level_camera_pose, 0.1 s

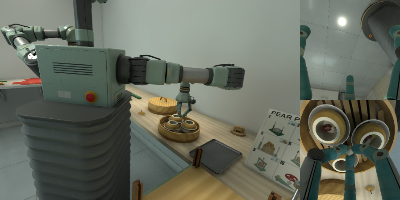R 217 356 841, 0 100 0, -99 0 11, 12, tips 0 -15 146, 12 6 147, -12 7 147. L -496 140 991, 0 100 0, 99 0 -14, 142, tips 0 82 147, 71 -41 147, -71 -41 147. Base. Camera 490, 2 30 95, 100 -5 0
R554589460500600500401500511012t500500500i500500500m500500500 L376535498500600500599500486142t500500500i500500500m500500500 B500500500

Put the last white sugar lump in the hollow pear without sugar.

R551592477500600500406500534000t500502499i497498498m504497498
